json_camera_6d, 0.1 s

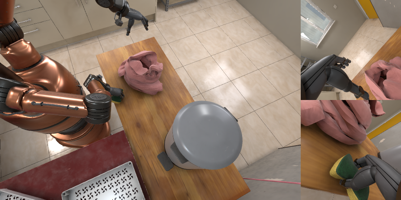R -210 -24 983, -2 44 90, 100 -2 3, 26, tips 14 18 105, 18 57 106, 4 55 106, -11 54 103. L -63 -336 729, -1 42 91, -91 37 -18, 81, tips 13 10 103, 18 -89 104, 3 -89 105, -11 -90 102. Camera 899, 1 -42 -91
{"right": {"position": [-0.210, -0.024, 0.983], "rotation": [-0.027, -0.896, 0.443, 0.999, -0.016, 0.029], "gripper": 0.026, "thumb": [0.014, 0.018, 0.105], "index": [0.018, 0.057, 0.106], "middle": [0.004, 0.055, 0.106], "ring": [-0.011, 0.054, 0.103]}, "left": {"position": [-0.063, -0.336, 0.729], "rotation": [0.408, 0.829, -0.381, -0.913, 0.366, -0.180], "gripper": 0.081, "thumb": [0.013, 0.010, 0.103], "index": [0.018, -0.089, 0.104], "middle": [0.003, -0.089, 0.105], "ring": [-0.011, -0.090, 0.102]}}

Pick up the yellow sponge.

{"right": {"position": [-0.206, -0.030, 0.959], "rotation": [-0.027, -0.896, 0.442, 0.999, -0.016, 0.029], "gripper": 0.011, "thumb": [0.013, 0.026, 0.104], "index": [0.018, 0.053, 0.105], "middle": [0.004, 0.054, 0.105], "ring": [-0.010, 0.051, 0.102]}, "left": {"position": [-0.064, -0.336, 0.728], "rotation": [0.408, 0.830, -0.381, -0.913, 0.366, -0.180], "gripper": 0.081, "thumb": [0.013, 0.010, 0.103], "index": [0.018, -0.089, 0.104], "middle": [0.003, -0.089, 0.105], "ring": [-0.011, -0.090, 0.102]}}
